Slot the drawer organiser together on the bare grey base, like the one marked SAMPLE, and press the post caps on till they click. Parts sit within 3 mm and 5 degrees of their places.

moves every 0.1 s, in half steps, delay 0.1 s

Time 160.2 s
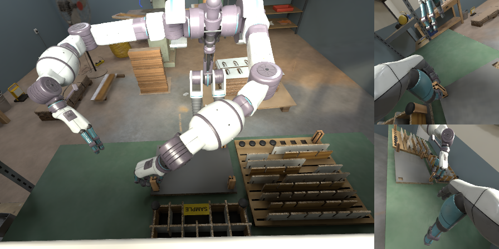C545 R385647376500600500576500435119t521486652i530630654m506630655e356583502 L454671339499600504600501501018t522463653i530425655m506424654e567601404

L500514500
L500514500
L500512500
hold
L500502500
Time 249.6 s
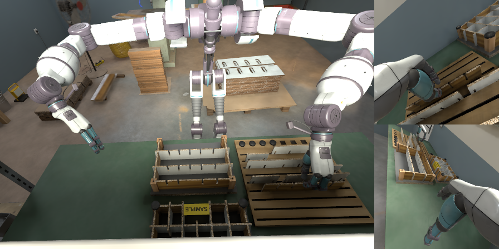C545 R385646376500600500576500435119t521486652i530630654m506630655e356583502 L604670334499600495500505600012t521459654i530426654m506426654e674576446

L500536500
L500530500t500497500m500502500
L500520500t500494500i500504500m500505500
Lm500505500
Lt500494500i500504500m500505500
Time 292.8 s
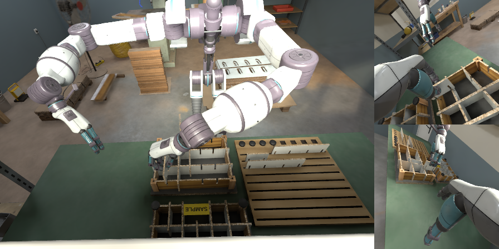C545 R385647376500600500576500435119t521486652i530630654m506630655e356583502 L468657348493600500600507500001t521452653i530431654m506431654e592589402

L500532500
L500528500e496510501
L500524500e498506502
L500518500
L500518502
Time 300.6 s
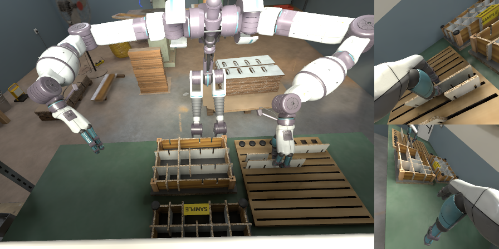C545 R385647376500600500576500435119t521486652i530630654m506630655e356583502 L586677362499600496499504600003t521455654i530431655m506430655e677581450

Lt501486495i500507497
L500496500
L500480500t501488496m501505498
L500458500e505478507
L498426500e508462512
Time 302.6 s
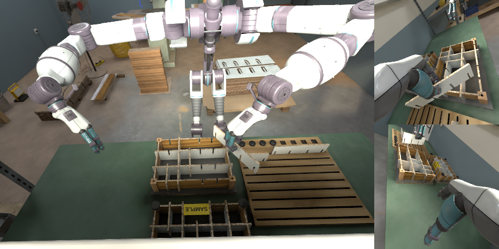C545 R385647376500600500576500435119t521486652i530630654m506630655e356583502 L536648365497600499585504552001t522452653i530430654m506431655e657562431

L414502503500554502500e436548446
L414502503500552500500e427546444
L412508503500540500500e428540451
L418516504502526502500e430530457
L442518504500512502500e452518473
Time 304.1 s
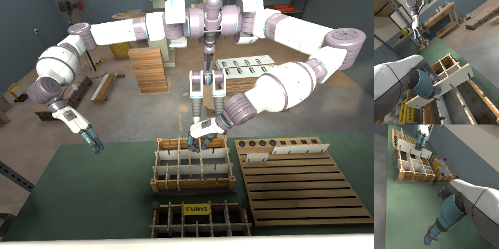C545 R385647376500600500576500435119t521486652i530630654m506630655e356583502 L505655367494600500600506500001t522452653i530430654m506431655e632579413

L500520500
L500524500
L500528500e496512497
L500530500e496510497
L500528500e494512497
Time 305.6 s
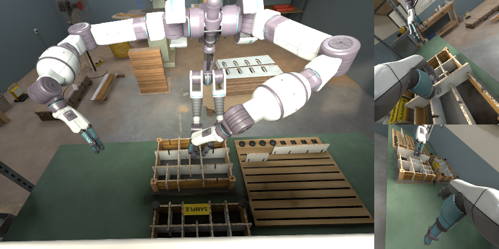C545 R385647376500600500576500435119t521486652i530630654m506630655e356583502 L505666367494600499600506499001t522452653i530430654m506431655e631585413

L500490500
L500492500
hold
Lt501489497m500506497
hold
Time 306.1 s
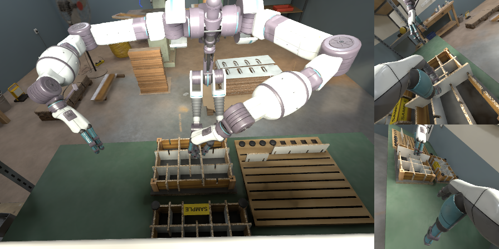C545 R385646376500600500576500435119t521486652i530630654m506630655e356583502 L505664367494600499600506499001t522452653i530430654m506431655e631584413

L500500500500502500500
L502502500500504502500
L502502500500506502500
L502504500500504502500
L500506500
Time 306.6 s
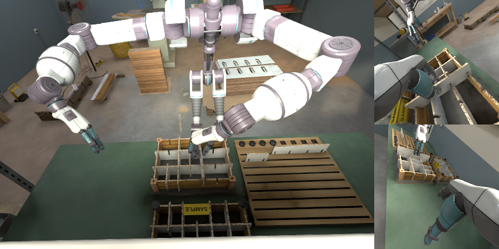C545 R385647376500600500576500435119t521486652i530630654m506630655e356583502 L505665367493600499600507496001t522452653i530430654m505432655e632586413

L500510500
L498512500
L498510500
L500504500
hold
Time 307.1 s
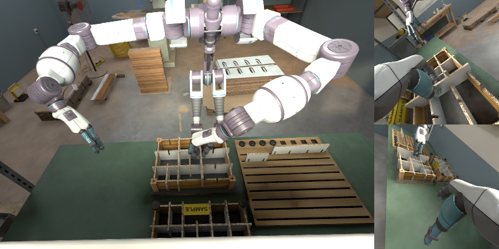C545 R385647376500600500576500435119t521486652i530630654m506630655e356583502 L505667367493600499600507496001t522452653i530430654m505432655e631588413

hold
hold
hold
L500512500e496500497
L500524500e494506497
L500528500
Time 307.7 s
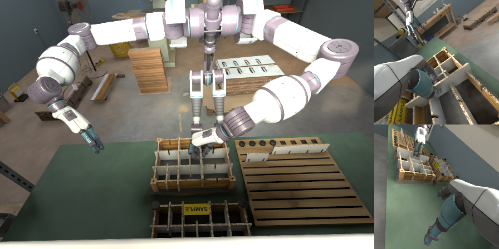C545 R385647376500600500576500435119t521486652i530630654m506630655e356583502 L505669367493600499600507496001t522452653i530430654m505432655e631588413

L500526500
L500522500
L500514500
L500506500
hold
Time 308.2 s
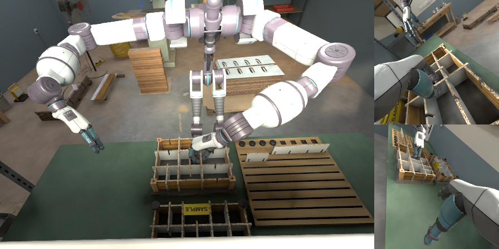C545 R385647376500600500576500435119t521486652i530630654m506630655e356583502 L505674367493600499600507496001t522452653i530430654m505432655e630591413

hold
Lt500491497i499505498m501505497
Lt500497499i500502499m500502499
Lt500501500i500499500m500499500
hold
Lt500501500i500499500m500499500
Lt500501500i500499500m500499500
Lt500503500i500497500m500497500
Lt500506500i500495500m500494500
Lt500505500m500495500
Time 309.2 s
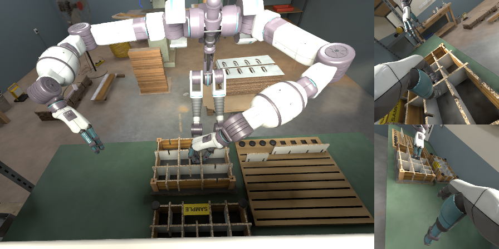C545 R385647376500600500576500435119t521486652i530630654m506630655e356583502 L505674367493600499600507496007t522456654i530427654m505428655e631591413

Lt500503500
L500498500i500500501
L500482500
L502462500i500502500m500501500
L506440501500496500500e513456504
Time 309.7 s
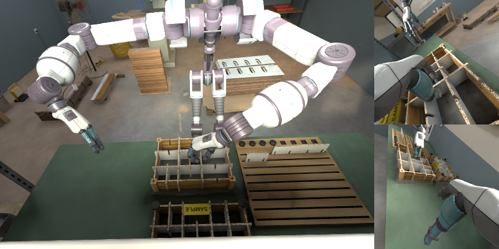C545 R385647376500600500576500435119t521486652i530630654m506630655e356583502 L505672367493600499600507496015t521460654i530424655m505424655e631589413

L518430503500486500500e527440511
L540442503500468498500e548428525
L564470505502454498500t500499500e559424535
L570486506502450500500e556422538
L568494506500450500500e552442540
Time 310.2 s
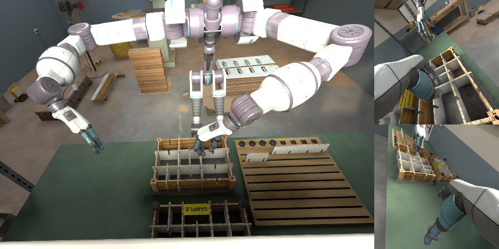C545 R385647376500600500576500435119t521486652i530630654m506630655e356583502 L513659368494600498598506518014t522460654i530425655m505425655e640574417

L568500506502448500500e559494543
L570500506502446500500e570540549
L574502505502444498500e567550548
L577496503500444498500e557534547
L576498505500444500500e549522545
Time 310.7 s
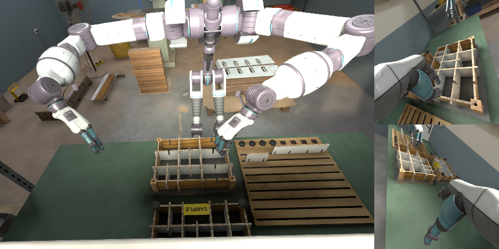C545 R385647376500600500576500435119t521486652i530630654m506630655e356583502 L532659369495600497578506562013t522459654i530425655m505425655e657574429

L574502505500442500500
L574500505500442498500
L574502505502442498500
L576504505502442498500e522510524
L576508505502444498500e519508522
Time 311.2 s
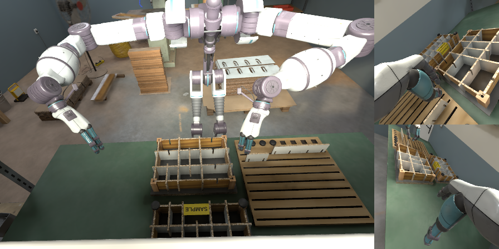C545 R385647376500600500576500435119t521486652i530630654m506630655e356583502 L555658370497600495530505595013t522459654i530425655m505425655e670581442

L564524505502454498500e512512514
L548544504500468498500e506520509
L530552503500482498500
L512542500
L502528498
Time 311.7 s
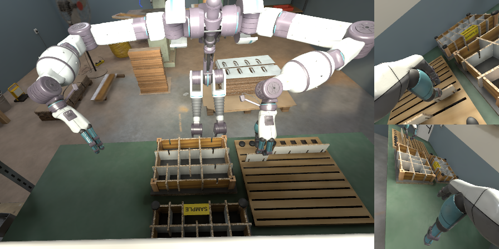C545 R385646376500600500576500435119t521486652i530630654m506630655e356583502 L568666371499600495499505600013t522459654i530425655m505425655e673585445

L498512500
hold
hold
hold
hold
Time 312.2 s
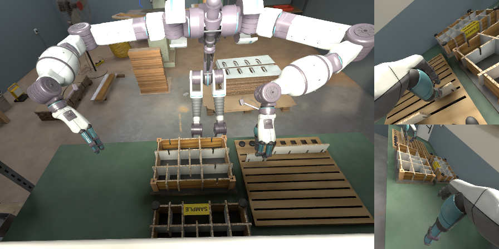C545 R385647376500600500576500435119t521486652i530630654m506630655e356583502 L569669371499600495499505600013t522459654i530425655m505425655e672587444

L500516498
L500530498
L500536500
L500532500t500497500i500501500m500503500e497510495
L500518500t500494500i500505500m500506500
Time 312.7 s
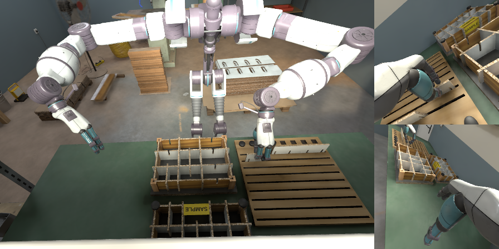C545 R385647376500600500576500435119t521486652i530630654m506630655e356583502 L569675371499600496499504600013t522459654i530425655m505425655e671590444

hold
L500498500t500494500i500505500m500506500
Lt500499500i500505500m501501500
Lt500498499i500501500m501502499
Lt500493497i500503498m501503498
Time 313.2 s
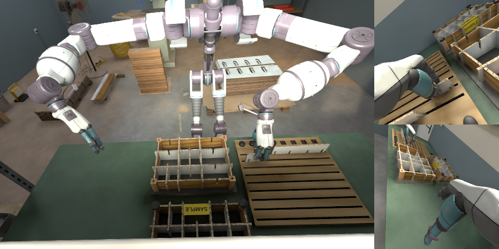C545 R385647376500600500576500435119t521486652i530630654m506630655e356583502 L569676371499600495499505600003t522455654i530431655m506431655e671590443

Lt501488496i499505498m500504498
L500498500t501486496i499507497m500505498
L500482500
L500460500
L500432500
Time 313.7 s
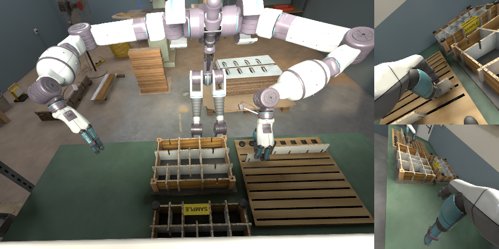C545 R385647376500600500576500435119t521486652i530630654m506630655e356583502 L569672371499600495499505600001t522452653i529431654m506431655e672588444

L498412502t501488496e507454505
L486398501500502498500e500446498
L467402504502508498500e490450488
L436432507502522500500e476464473
L408470512500536500500e468482462
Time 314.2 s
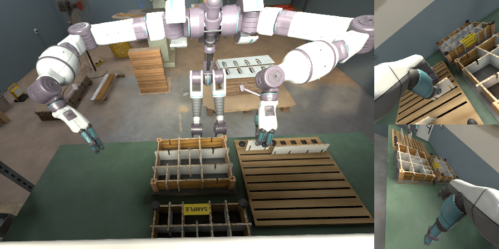C545 R385646376500600500576500435119t521486652i530630654m506630655e356583502 L564650372499600495503505600001t522452653i529431654m506431655e672578444

L398490512500546500500e465492459
L398496512500550500500e461494458
L400500513500552500500e459494458
L400502513500552502500e453494457
L400500513500552502500e454492459
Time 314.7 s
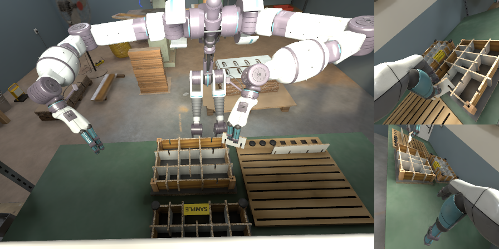C545 R385647376500600500576500435119t521486652i530630654m506630655e356583502 L537648376499600496546504589001t522452653i529431654m506431655e661575433

L400502513502552502500e447492456
L399502510502552502500e443492455
L399502510500552502500e435490454
L399498510500552502500e431488455
L400502513502552502500e423494454
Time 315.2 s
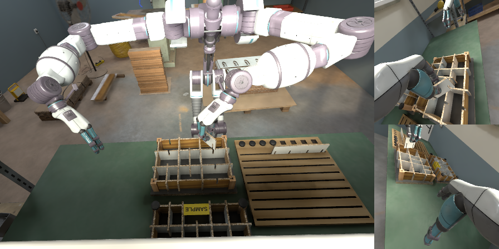C545 R385647376500600500576500435119t521486652i530630654m506630655e356583502 L507648380497600498585504553001t522452653i529431654m506431655e641571418

L398500512502552502500e419500455
L399502510500552502500e414514456
L399502510500550502500e410528458
L400504513502544502500e409538462
L408508512500530502500e416534471
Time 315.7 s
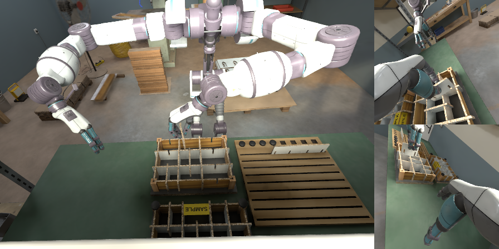C545 R385647376500600500576500435119t521486652i530630654m506630655e356583502 L479649384496600501600504509001t522452653i529431654m506431655e617576407

L423512509500516502500e429522479
L450520507
L475522506500502500500
L492510501
hold
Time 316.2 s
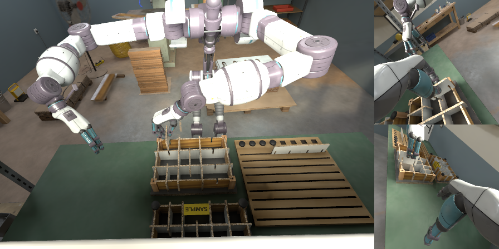C545 R385647376500600500576500435119t521486652i530630654m506630655e356583502 L467652386496600501600504501001t522452653i529431654m506431655e605579404

hold
L500500500
L500502500500500502500
L502508502497504504500
L504512503495506503500
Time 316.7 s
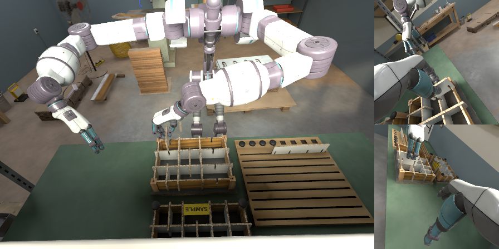C545 R385647376500600500576500435119t521486652i530630654m506630655e356583502 L467653386494600500600506500001t522452653i529431654m506431655e605581404

L502514500
L500514500
L500520500
L500526500
L500530500
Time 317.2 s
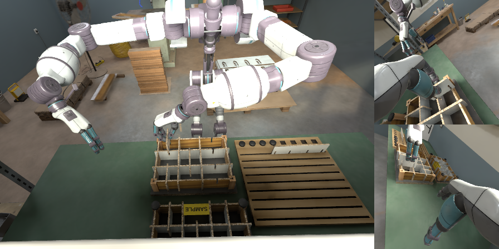C545 R385647376500600500576500435119t521486652i530630654m506630655e356583502 L468659386494600499600506498001t522452653i529431654m506431655e606584404

L500530500e496512499
L500526500e498510500
L500524500e498512500
L500520500e498512500
L500516500e500508502
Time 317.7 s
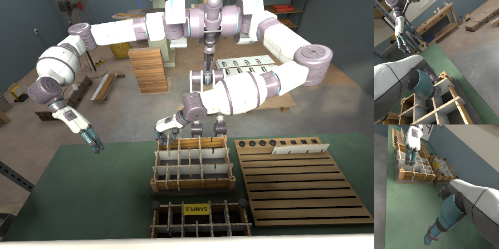C545 R385647376500600500576500435119t521486652i530630654m506630655e356583502 L468665386494600499600506498001t522452653i529431654m506431655e605587404

L500508500e500504502
L500502500
hold
L500500500
L500502500
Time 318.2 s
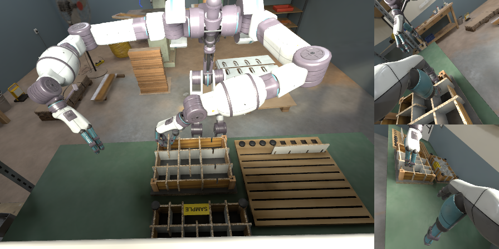C545 R385647376500600500576500435119t521486652i530630654m506630655e356583502 L468667386494600499600506498001t522452653i529431654m506431655e605589404

L500512500
L500522500
L500528500
L500528500
L500520500e498508500
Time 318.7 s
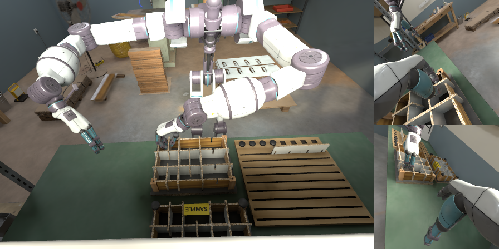C545 R385647376500600500576500435119t521486652i530630654m506630655e356583502 L468672386494600500600506498001t522452653i529431654m506431655e604591404

L500512500e498502500
L500506500
hold
hold
hold
Lt501492497i500505498m500504498
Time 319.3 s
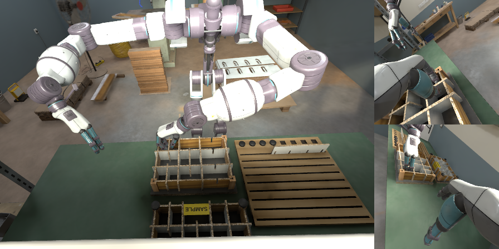C545 R385647376500600500576500435119t521486652i530630654m506630655e356583502 L468674386494600499600506498001t522452653i529431654m506431655e604593404

Lt500497499i500502499m500501499
Lt500501500i500499500m500499500
hold
Lt500501500i500499500m500499500
Li500499500m500499500
Lt500503500i500497500m500497500
Lt500506500i500495500m500494500
Lt500505500m500495500
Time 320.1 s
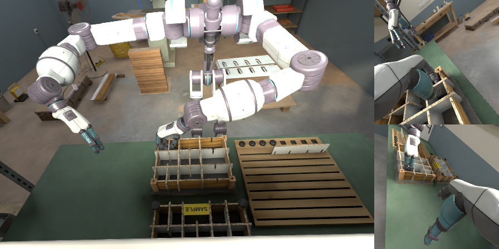C545 R385647376500600500576500435119t521486652i530630654m506630655e356583502 L468674386494600499600506498006t521455653i530428654m506429655e604593404

Li500498500m500498500
L500498500
L500482500i500501500
L502462500
L513436498e520460502
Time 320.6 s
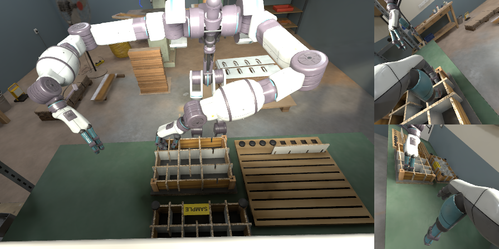C545 R385647376500600500576500435119t521486652i530630654m506630655e356583502 L468673386494600499600506498014t521460653i530424654m506425655e604592404

L531426499500496500500e536448504
L567442500500486500500e570450517
L604472498502476500500t500499500e600460532
L622490497502466500500
L626498498500462500500
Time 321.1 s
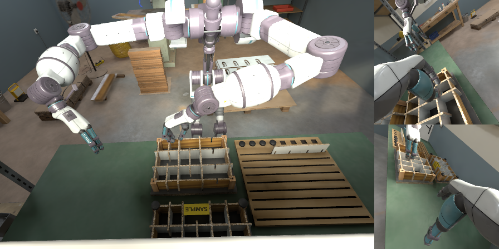C545 R385647376500600500576500435119t521486652i530630654m506630655e356583502 L485658385494600498599507511014t521459653i530425654m506425655e625579410

L624502500502460498500
L622500497502460498500e605492561
L620500497500460498500e602496567
L622500497500462498500e597506572
L622500499502462498500e590510575
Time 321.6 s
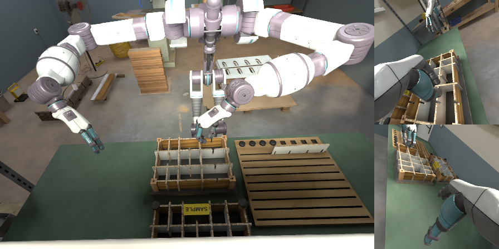C545 R385647376500600500576500435119t521486652i530630654m506630655e356583502 L515658384494600497590507544013t522459653i530425654m506425655e649578423

L622500497502460498500e587510581
L622500497500460498500e579508583
L622500497500460498500e574506586
L622500499500460498500e568506587
L622500497500460498500e561508588
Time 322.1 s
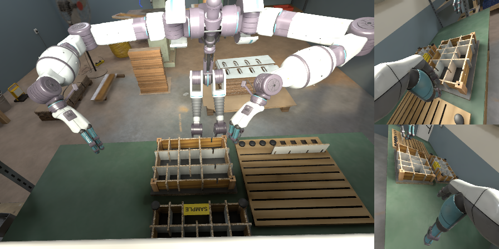C545 R385647376500600500576500435119t521486652i530630654m506630655e356583502 L548658383496600496567506574013t522459653i530425654m506425655e673580446

L622500497502462498500e554504587
L622502497502462498500e548500586
L622500497500460498500e540502582
L620500499500460498500e535502579
L620500499500460498500e533502579
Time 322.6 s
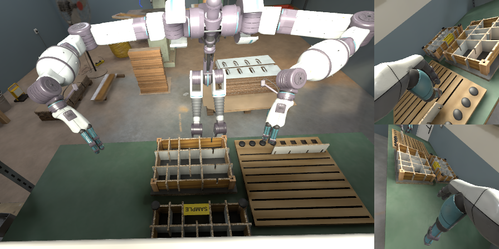C545 R385647376500600500576500435119t521486652i530630654m506630655e356583502 L585658382498600495532505595013t522459653i530425654m506425655e690582474

L622500497500462500500e525500576
L620506497502466500500
L610512497502472498500
L582532498500482498500
L551548497498492498500
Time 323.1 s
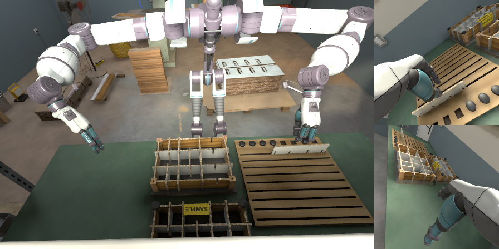C545 R385646376500600500576500435119t521486652i530630654m506630655e356583502 L616660381499600496501504600013t522459653i530425654m506425655e696583492

L521550498
L506538499
L498520500500500500500
L498506502
hold
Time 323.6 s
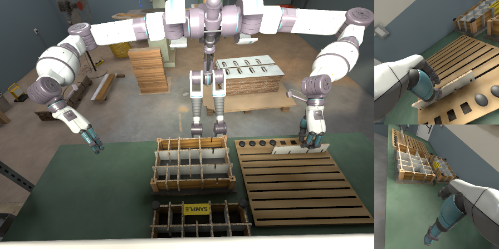C545 R385647376500600500576500435119t521486652i530630654m506630655e356583502 L621669381499600496499504600013t522459653i530425654m506425655e696585492

hold
L500516498
L500532498
L500538498
L500530498t500498500i500501500m500503500
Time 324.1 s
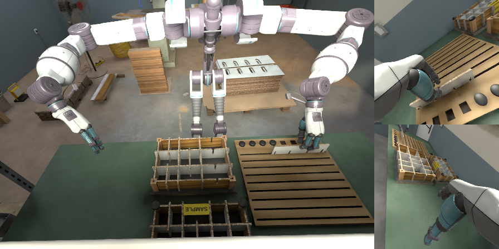C545 R385647376500600500576500435119t521486652i530630654m506630655e356583502 L621672381499600496499504600013t522459653i530425654m506425655e696586491

L500518500t500495500i500504500m500506500e497498491
Lt500495500
Lt500495500i500505500m500506499
Lt500495500i500505500m500506499
Lt500500499i500505500m500501499
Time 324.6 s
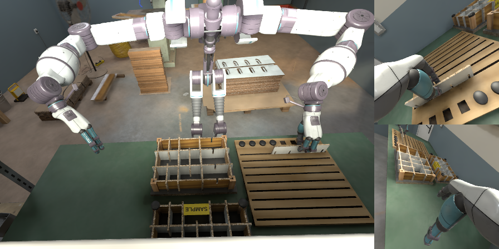C545 R385647376500600500576500435119t521486652i530630654m506630655e356583502 L621677381499600496499504600004t522455654i530429654m506430655e696586490

Lt500498499i500501500m500501499
Lt500493498i500502499m500502499
Lt501488497i500504498m500504499
Lt501486496i500507497m501505498
L500498500
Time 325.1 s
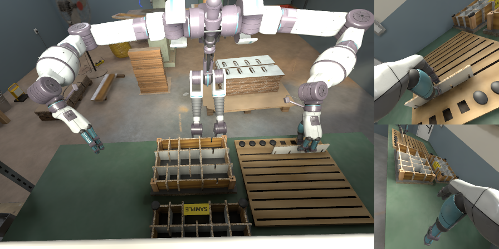C545 R385647376500600500576500435119t521486652i530630654m506630655e356583502 L621677381499600496499504600002t521454653i530431655m505431655e696586490

L500482500
L500460500m500505498
L500432500
L498412502
L486398500
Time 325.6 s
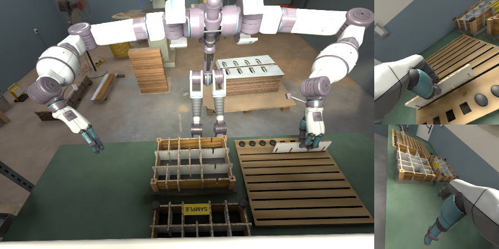C545 R385647376500600500576500435119t521486652i530630654m506630655e356583502 L621666381499600495499505600001t522453653i530431654m506432655e697583493

L468402496500506500500
L437432491500522500500e490482466
L409468486502538498500e486482443
L398490482502546498500e480488429
L400500482500550500500e479494433
